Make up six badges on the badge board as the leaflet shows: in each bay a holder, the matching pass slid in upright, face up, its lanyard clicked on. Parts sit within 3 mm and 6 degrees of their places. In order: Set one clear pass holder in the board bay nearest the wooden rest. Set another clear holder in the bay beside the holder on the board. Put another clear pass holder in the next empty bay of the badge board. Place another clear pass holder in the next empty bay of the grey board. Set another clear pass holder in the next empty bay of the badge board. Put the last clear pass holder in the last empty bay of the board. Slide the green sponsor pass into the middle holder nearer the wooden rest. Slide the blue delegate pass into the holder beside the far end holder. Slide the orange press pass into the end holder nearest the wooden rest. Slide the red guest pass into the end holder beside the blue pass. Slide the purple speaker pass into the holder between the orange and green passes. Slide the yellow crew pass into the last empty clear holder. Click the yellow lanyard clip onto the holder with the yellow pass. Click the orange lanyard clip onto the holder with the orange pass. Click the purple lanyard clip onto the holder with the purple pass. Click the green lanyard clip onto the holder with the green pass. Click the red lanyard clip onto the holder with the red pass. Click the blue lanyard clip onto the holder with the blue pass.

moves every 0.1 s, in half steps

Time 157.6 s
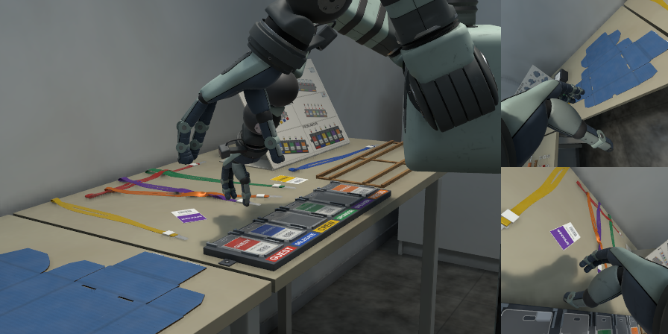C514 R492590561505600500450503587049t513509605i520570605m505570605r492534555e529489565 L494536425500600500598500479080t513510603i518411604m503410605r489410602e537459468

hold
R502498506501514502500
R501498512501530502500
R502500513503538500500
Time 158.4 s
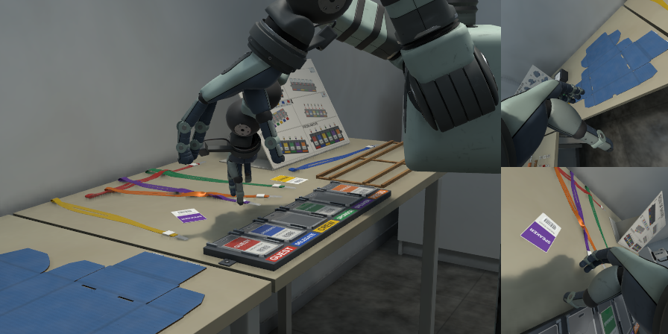C514 R492590565504600500490501600049t513509605i520570605m505570605r492534555e527493564 L494536425500600500598500479080t513510603i518411604m503410605r489410602e537459468

R502500513500538500500
R502500513501538502500
R504500515501538502500
R502498513501538502500e496514488
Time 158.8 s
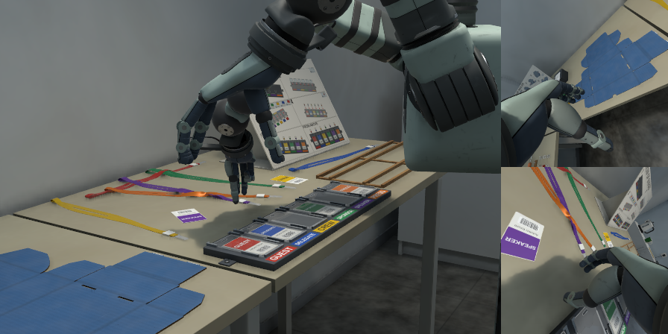C514 R492590568503600499518500598049t513509605i520570605m505570605r492534555e525497564 L494536425500600500598500479080t513510603i518411604m503410605r489410602e537459468

R502500513500536500500e498512487
R502498513501536502500e496514488
R502498516501538502500e494516489
R502500516503538500500e496518491
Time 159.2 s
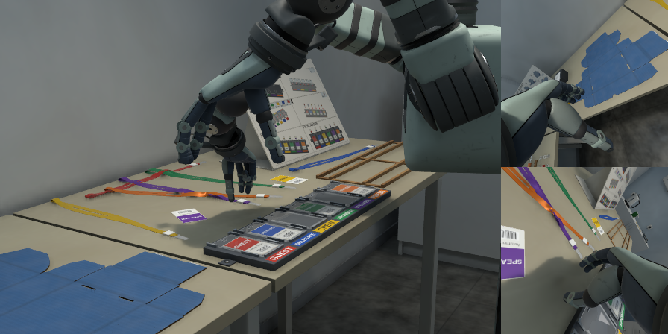C514 R492590571502600499544500590049t513509605i520570605m505570605r492534555e524499562 L494536425500600500598500479080t513510603i518411604m503410605r489410602e537460468

R504500515500538500500e494518495
R504500515500536500500e495516496
R502498516501536502500e493518498
R502500513501538502500e493520498
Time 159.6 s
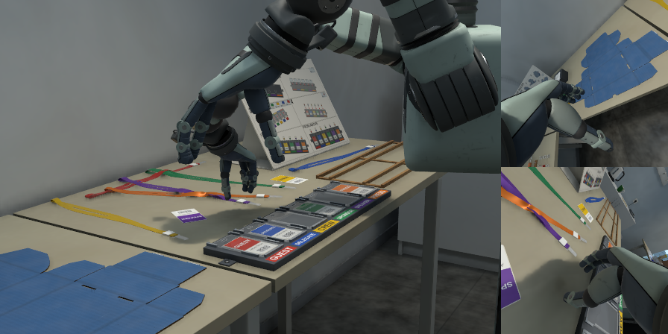C514 R491590574502600499567499574049t513509605i520570605m505570605r492534555e523502562 L494536425500600500598500479080t513510603i518411604m503410605r489410602e537459468

R504500515501538502500e493518500
R504500515501538502500e494514502
R502500516501538502500e495512504
R502500516500536500500
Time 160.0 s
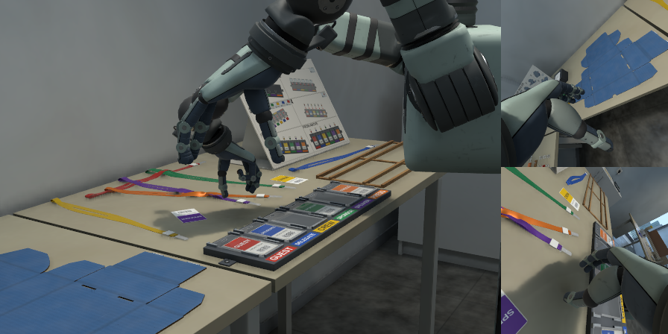C514 R491591576501600500585499553049t513509605i520570605m505570605r492534555e522505563 L494536425500600500598500479080t513510603i518411604m503410605r489410602e537460468

R503500518500536500500
R503502518501538502500
R503502518501536502500e494512522
R504502519500530500500e495508521
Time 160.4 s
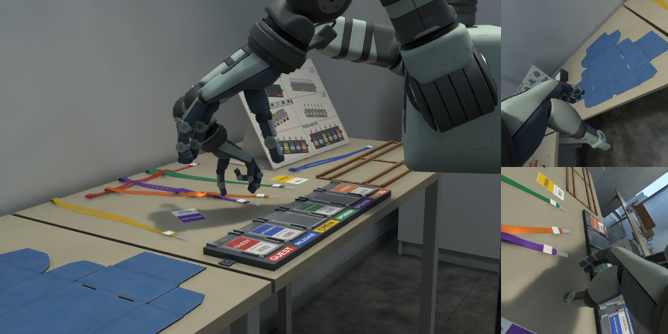C514 R491591580501600500596499529049t513509605i520570605m505570605r492534555e521508567 L494536425500600500598500479080t513510603i518411604m503410605r489410602e537460468

R504504519500522500500
R504504512
hold
R504498502500500500500
hold
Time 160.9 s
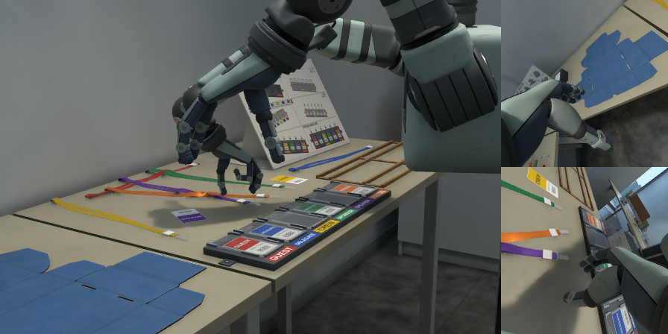C514 R491592582501600500598499522049t513509605i520570605m505570605r492534555e520509570 L494536425500600500598500479080t513510603i518411604m503410605r489410602e537460468

B501500501
B506496511
B514489528
B523483545
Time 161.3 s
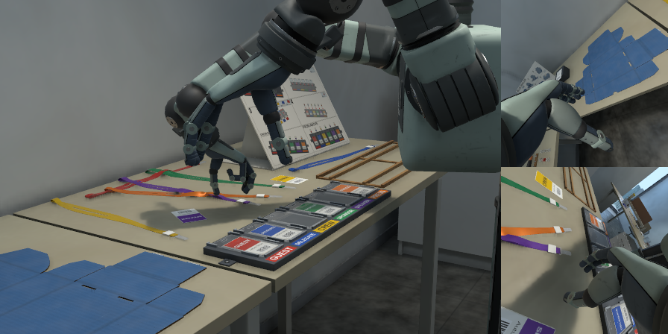C514 R486591579501600500596499527049t513509605i520570605m505570605r492534555e517509569 L497536422499600500599501484080t513510603i518411604m503410605r489410602e536460469

B529480555
B530480556
B525482548
R505496496 B516488531
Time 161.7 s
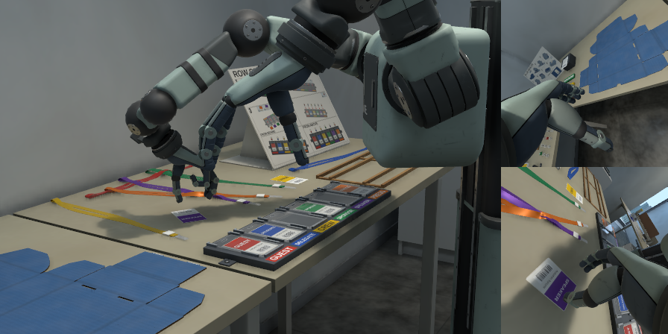C514 R467592572501600500591499541049t513509605i520570605m505570605r492534555e500509566 L501537419500600499600500499080t513510603i518411604m503410605r489410602e535460470

hold
hold
hold
hold
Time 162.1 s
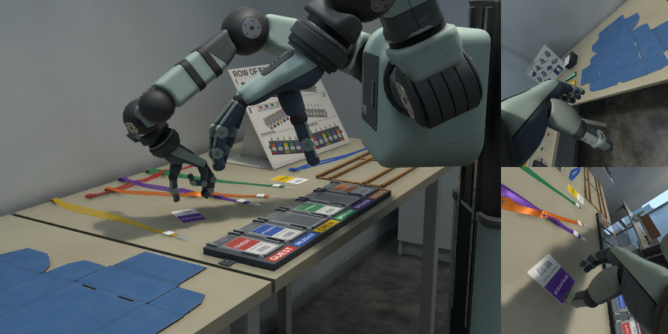C514 R467591571500600500591499542049t513509605i520570605m505570605r492534555e498509565 L503536418499600500600501500080t513510603i518411604m503410605r489410602e535459470

hold
hold
hold
hold
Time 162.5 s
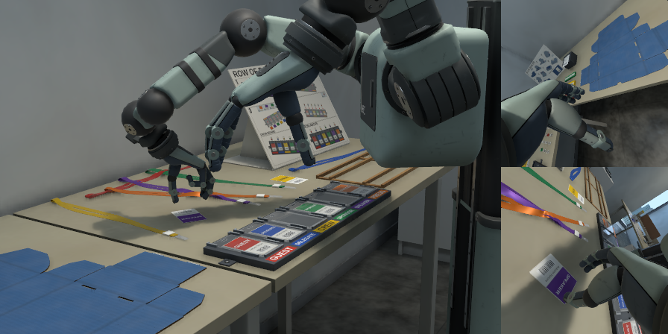C514 R466592571501600500591499542049t513509605i520570605m505570605r492534555e498509565 L502536418500600500600500500080t513510603i518411604m503410605r489410602e535460470

R504510499
R503524500
R503528500
R503524500
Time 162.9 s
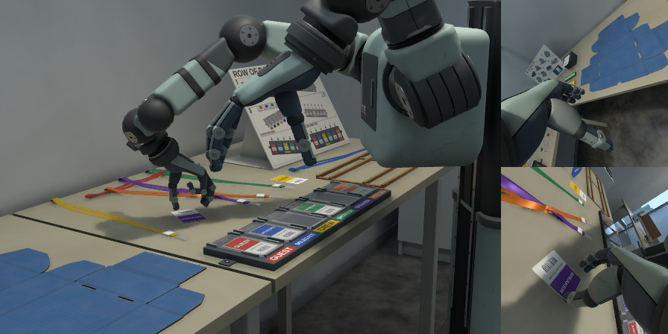C514 R466596571501600500591499542049t513509605i520570605m505570605r492534555e497512565 L502536418500600500600500500080t513510603i518411604m503410605r489410602e535460470

R503514500
hold
hold
hold
R507510500
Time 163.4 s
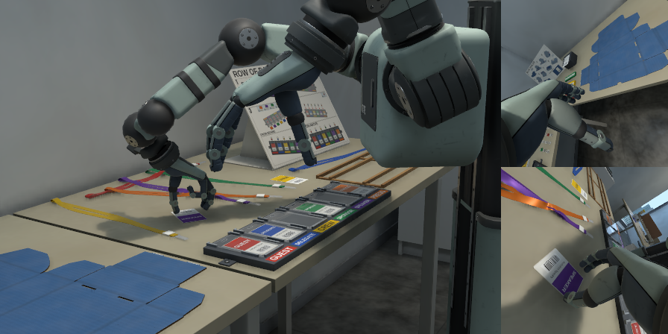C514 R467598571501600500591499542049t513509605i520570605m505570605r492534555e497513565 L502536418500600500600500500080t513510603i518411604m503410605r489410602e535459470

R509520498
R507520500
R506514501
R504512502
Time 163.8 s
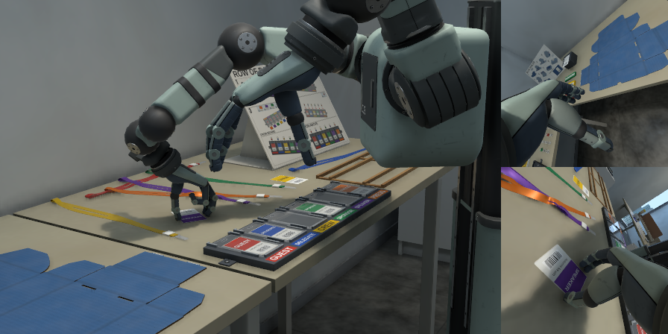C514 R467601570501600500591499542049t513509605i520570605m505570605r492534555e496516566 L502536418500600500600500500080t513510603i518411604m503410605r489410602e535459470

R504514502
R504514502
hold
hold
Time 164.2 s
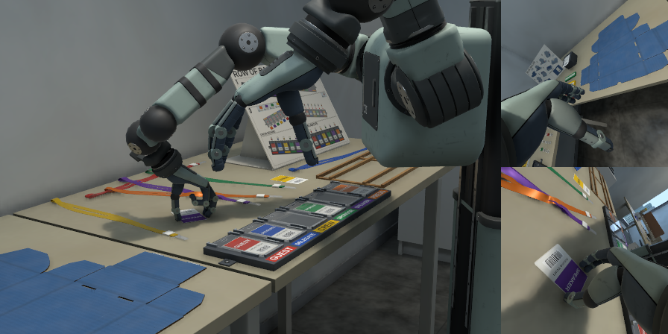C514 R467602570500600500591500542049t513509605i520570605m505570605r492534555e496516566 L503536418499600500600501500080t513510603i518411604m503410605r489410602e535460470

Rt500503500i500496500m500496500
R504514502t500506500i500493500m500493500
Rt500510500i500490500m500489500 L500498503
Rt500503500i500499500m500499500
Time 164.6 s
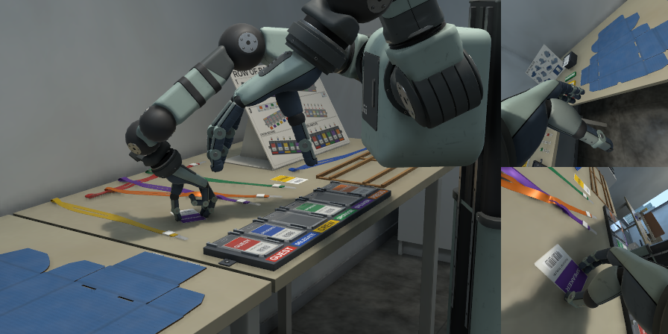C514 R467602570499600500591501542042t512510604i520564605m505566605r492534555e496516566 L503536418500600500600500500080t513510603i518411604m503410605r489410602e535460470

R507514502500500497500t501509499i500498500m500499500r500500499
Rt501513498i499497499m500498499r500500497
R507514502t501515498i499495499m500496499
hold
Rr500500498
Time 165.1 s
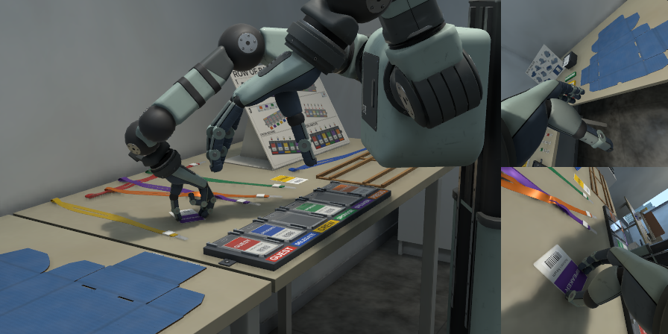C514 R467602570499600500591501541040t512512604i520563605m505565604r492534553e496516566 L502536418500600500600500500080t513510603i518411604m503410605r489410602e535460470

Rr500500498
hold
R507510502r500500498
R507504502
R507498502
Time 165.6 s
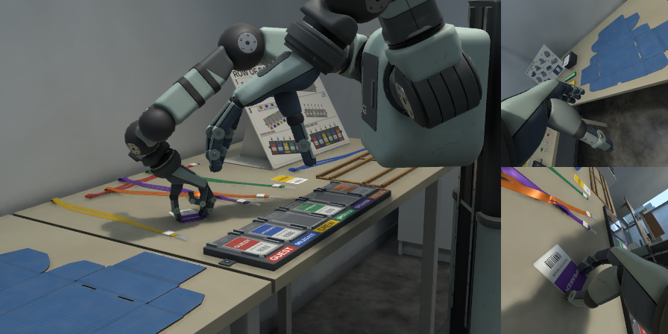C514 R467602570500600500591500542040t512512604i520563605m505565605r492534550e496516566 L502536418500600500600500500080t513510603i518411604m503410605r489410602e535460470

R507492502r500501498
R507484502
R505472504
R504472502
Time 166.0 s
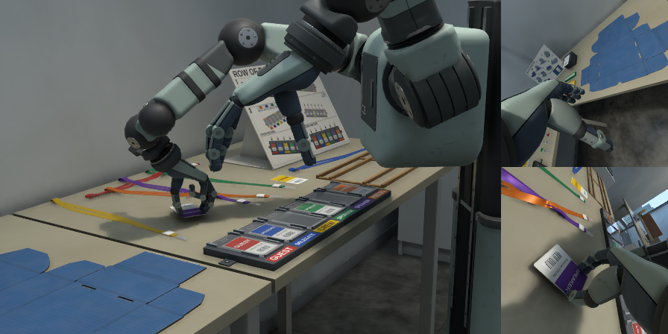C514 R467598570500600500591499542039t512513604i520564605m505566605r492535548e496513566 L502536418500600500600500500080t513510603i518411604m503410605r489410602e535460470

Rr500501499
hold
hold
hold
hold
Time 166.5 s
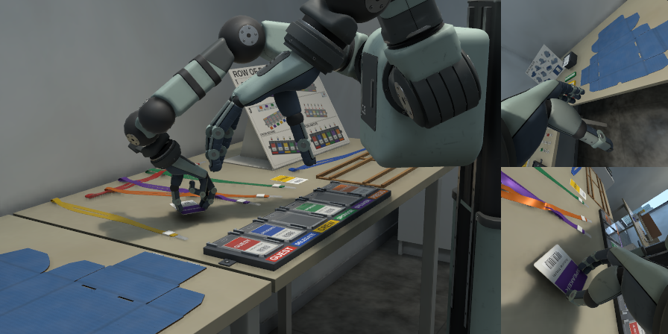C514 R467597570501600500591499542039t512513604i520564605m505566605r492536547e497512566 L502536418500600500600500500080t513510603i518411604m503410605r489410602e535460470

R504500502
hold
R504500502
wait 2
R509492508500492500500
R514488515500482500500
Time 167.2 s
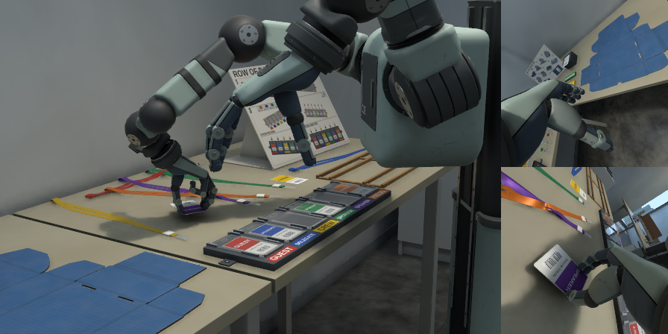C514 R468596571501600501590499544039t512513604i520564605m505566605r492536547e497511566 L502536418500600500600500500080t513510603i518411604m503410605r489410602e535460470

R514488515500472500500
R514492515500466500500
R513494510500464500500
R511494512502464499500
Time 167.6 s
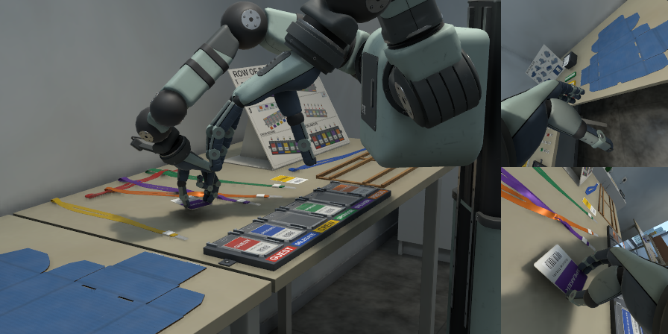C514 R470595573501600501578499563039t512513604i520564605m505566605r492536547e498505568 L502536418500600500600500500080t513510603i518411604m503410605r489410602e535460470

R511496512502462499500
R511496512500462500500
R511496512500464500500
R510496510500464500500
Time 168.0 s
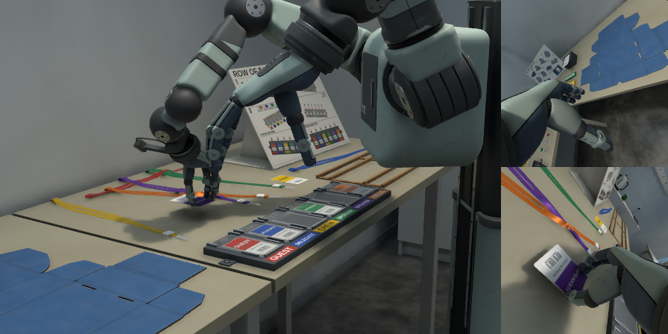C514 R472594575501600502558498582039t512513604i520564605m505566605r492536547e500500568 L502536418500600500600500500080t513510603i518411604m503410605r489410602e535460470

R510498510502462499500
R510498510502462499500
R509498508499462498500
R510498510499462498500
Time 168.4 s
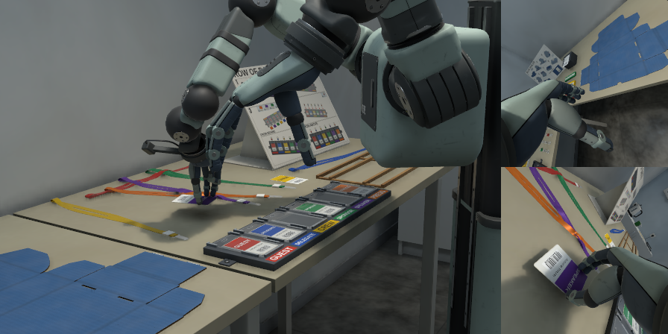C514 R474594577501600503533497594039t512513604i520564605m506566605r492536547e502495567 L502536418500600500600500500080t513510603i518411604m503410605r489410602e535460470

R510498510500464500500
R510498510500464500500
R509498508500464500500
R509498508500464500500
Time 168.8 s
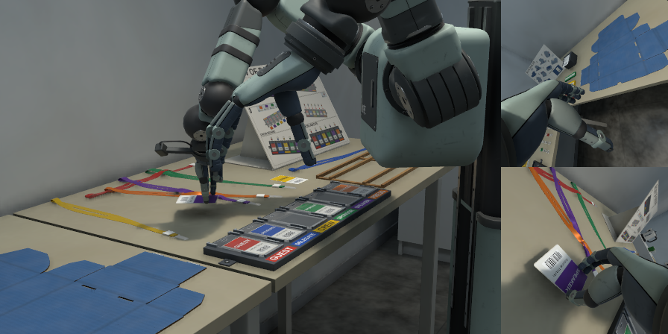C514 R475593579501600503506497600039t512513604i520564605m506566605r492536547e504490567 L502536418500600500600500500080t513510603i518411604m503410605r489410602e535460470

R509498508502462499500
R510498510502462499500
R510498510500462500500e504488509
R508498511500464500500e500492520
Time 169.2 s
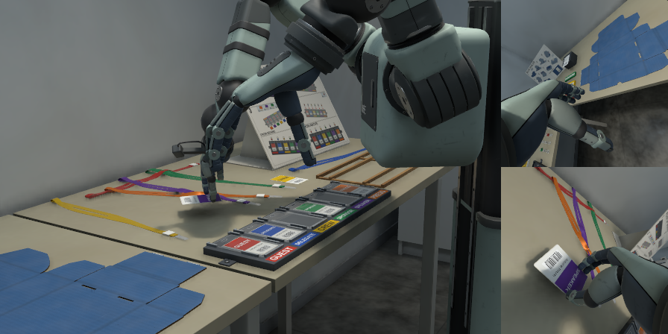C514 R477593580500600504479496598039t512513604i520564605m506566605r492536547e506487568 L502536418500600500600500500080t513510603i518411604m503410605r489410602e535460470

R507500510500464500500e500492517
R509500508500462500500e503490510
R509498508500462500500
R510498510500464500500
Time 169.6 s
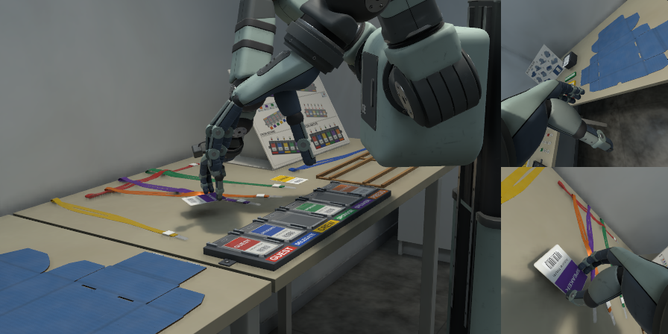C514 R478593582499600504453496588039t512513604i520564605m506566605r492536547e507485570 L502536418500600500600500500080t513510603i518411604m503410605r489410602e535459470

R510498510502464499500
R509500508502462499500
R509500508500464500500
R509498508499466498500
